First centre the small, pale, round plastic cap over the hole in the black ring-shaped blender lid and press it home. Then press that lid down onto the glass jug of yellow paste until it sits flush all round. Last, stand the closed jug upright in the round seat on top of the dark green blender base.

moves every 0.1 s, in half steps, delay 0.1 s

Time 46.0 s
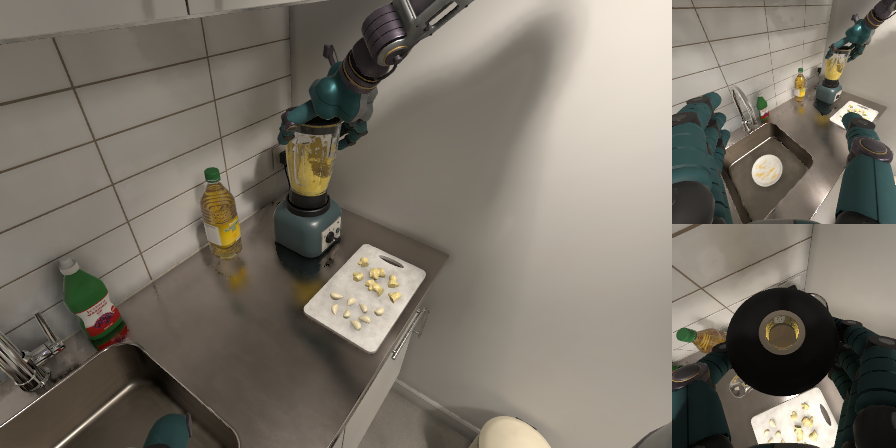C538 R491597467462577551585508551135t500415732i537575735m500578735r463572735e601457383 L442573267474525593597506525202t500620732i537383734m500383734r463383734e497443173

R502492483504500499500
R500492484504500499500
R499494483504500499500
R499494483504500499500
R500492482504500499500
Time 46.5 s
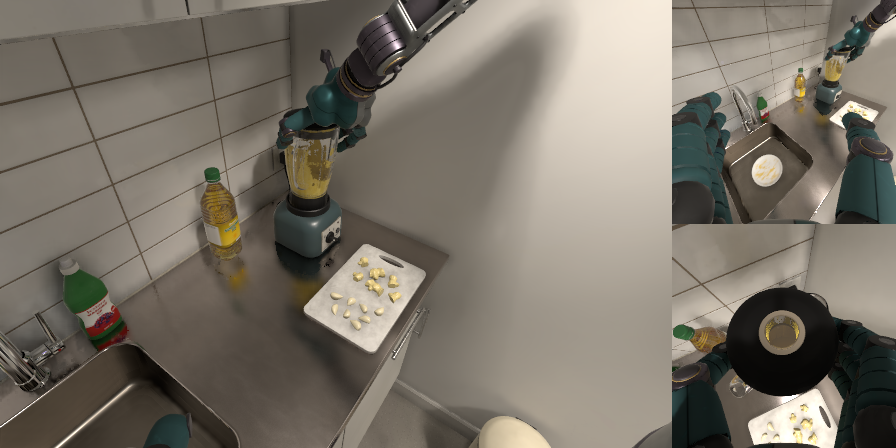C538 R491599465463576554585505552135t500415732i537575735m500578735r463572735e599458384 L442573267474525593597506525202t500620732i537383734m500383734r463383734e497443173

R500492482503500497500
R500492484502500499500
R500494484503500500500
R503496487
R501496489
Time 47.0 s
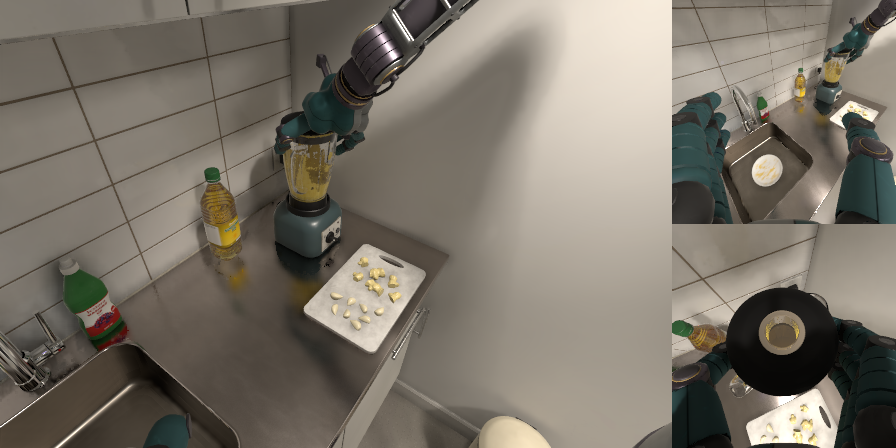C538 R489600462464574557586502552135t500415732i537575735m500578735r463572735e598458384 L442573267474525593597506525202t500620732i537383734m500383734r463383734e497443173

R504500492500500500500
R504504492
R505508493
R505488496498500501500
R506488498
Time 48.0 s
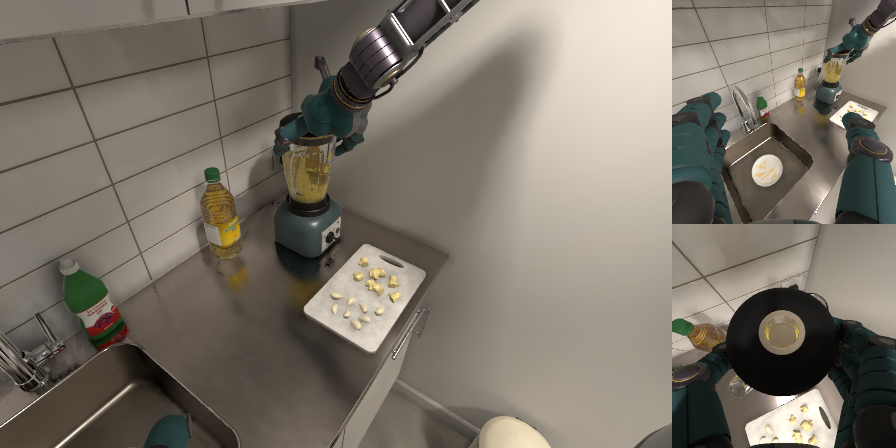C538 R489600462465574557586501552135t500415732i537574735m500578735r463572735e597458384 L442573267474525593597506525202t500620732i537383734m500383734r463383734e497443173

R503506497t500507500i500496500m500496500r500496500
R506508498t500499500i500501500m500501500r500501500
Rt500499500i500502500m500502500r500502500
Rt500499500i500503500m500502500r500502500
R504502499t500499500i500503500m500503500r500503500
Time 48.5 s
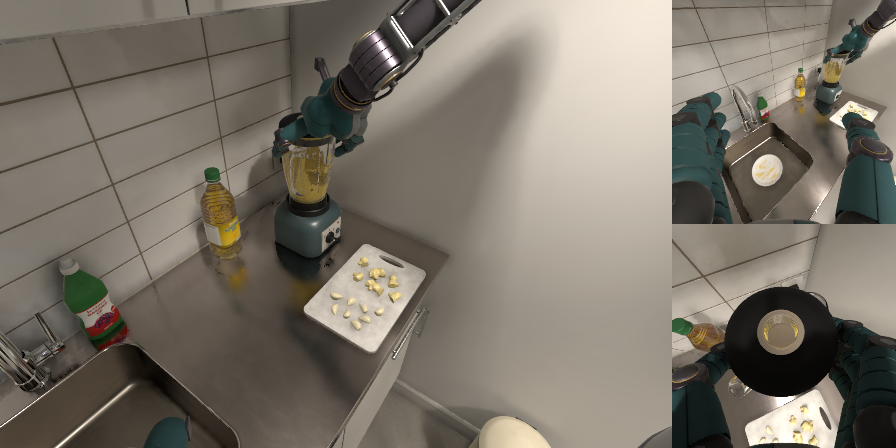C538 R489601461464574557586501552140t500412731i537577735m500580735r463574735e597459384 L442573267474525593597506525202t500620732i537383734m500383734r463383734e497444173

R509490492t500496500i500507500m500506500r500508500
R516474482t500491500i500512500m500511500r500515500
R524456467t500486500i500516500m500515500r500519500
R530444454t500486500i500517500m500517500r500519500
R536434444m500511499
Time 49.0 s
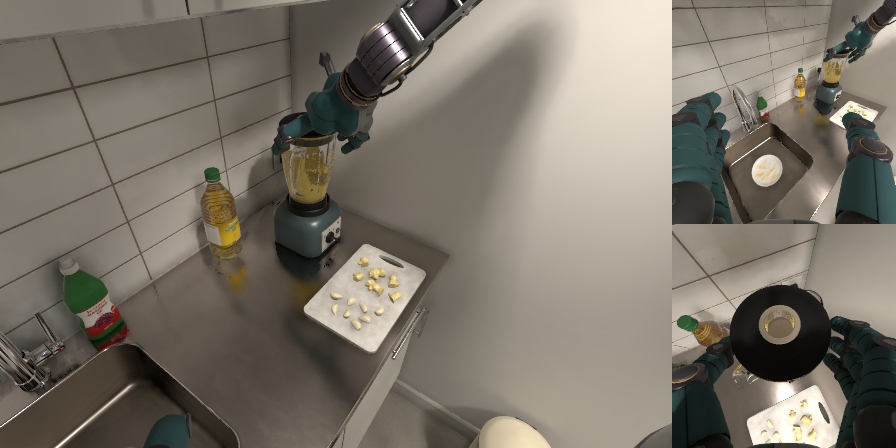C538 R494593455463573557585502552173t500398732i537596735m500599735r463597735e601453380 L442572267474525593597506525202t500620732i537383734m500383734r463383734e497444173

R540432438m500504499
R543432436t500499500
R542436434t500501500m500499500
R542438434
R543442436
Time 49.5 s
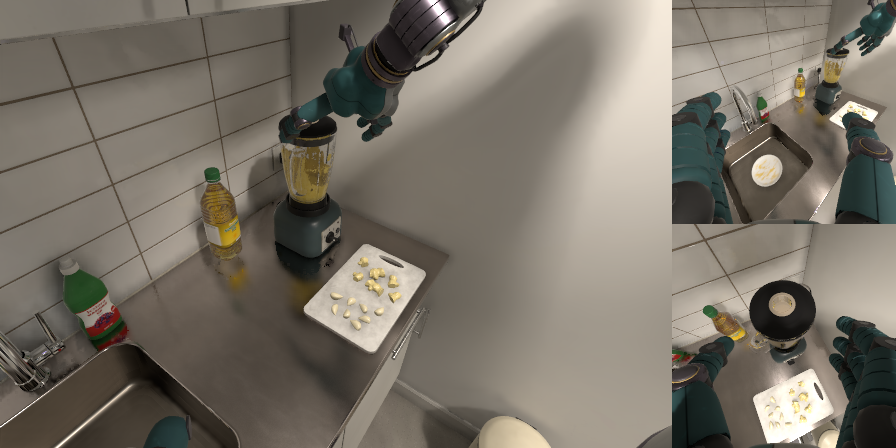C538 R502578440463573557585502552176t500397732i537599735m500600734r463600735e612437367 L442573267474525593597506525202t500620732i537383734m500383734r463383734e497444173

R538450442
R533458452
R523468465
R518478477
R510488487
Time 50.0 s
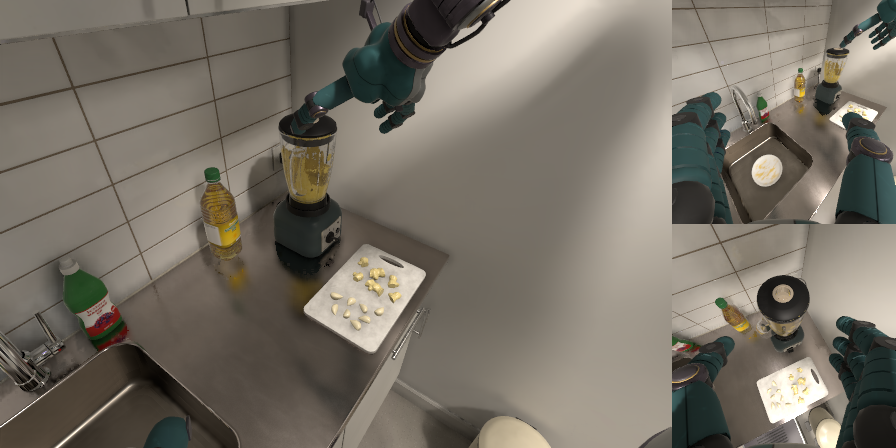C538 R510568428464573557585502552176t500397732i537599735m500600734r463600735e620429357 L442573267474525593597506525202t500620732i537383734m500383734r463383734e497444173

hold
hold
hold
hold
hold
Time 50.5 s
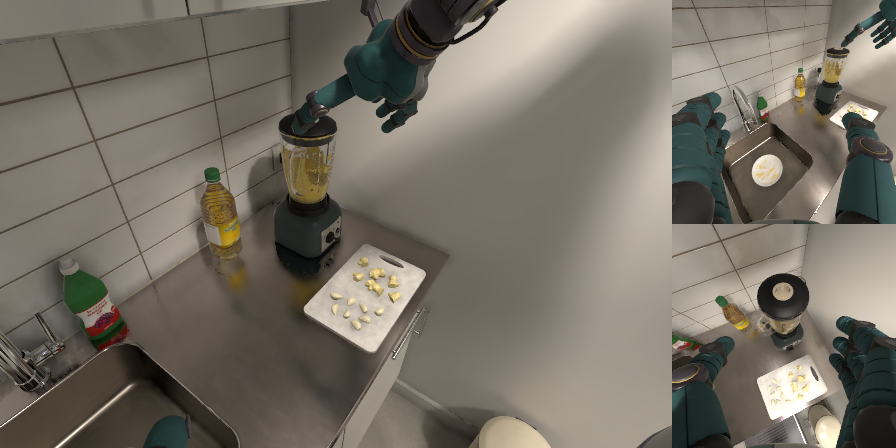C538 R509568428464574557586502552176t500397732i537599735m500600734r463600735e621428356 L442573267474525593597506525202t500620732i537383734m500383734r463383734e497444173

hold
hold
hold
hold
hold
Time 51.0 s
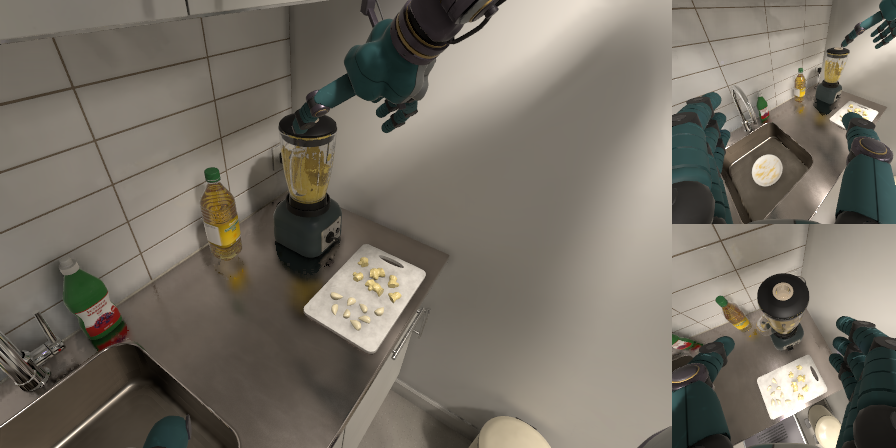C538 R509568428464574557586502552176t500397732i537599735m500600734r463600735e621428356 L442573267474525593597506525202t500620732i537383734m500383734r463383734e497444173

hold
hold
hold
hold
hold
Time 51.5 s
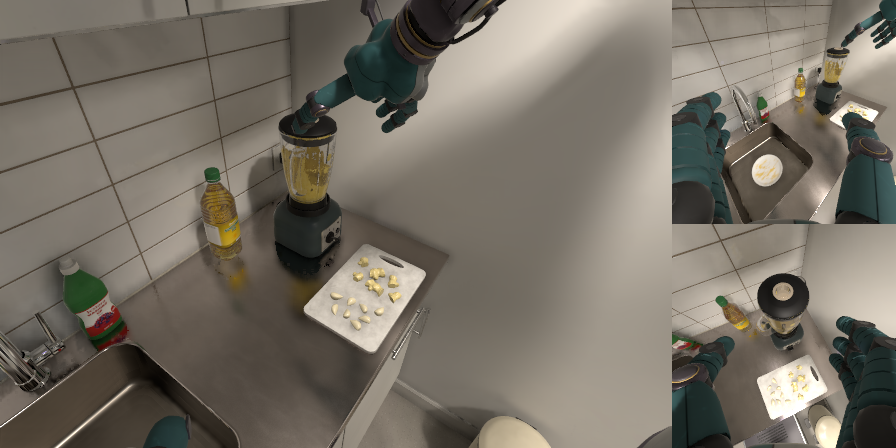C538 R509568428464574557586502552176t500397732i537599735m500600734r463600735e621428356 L442573267474525593597506525202t500620732i537383734m500383734r463383734e497444173

done
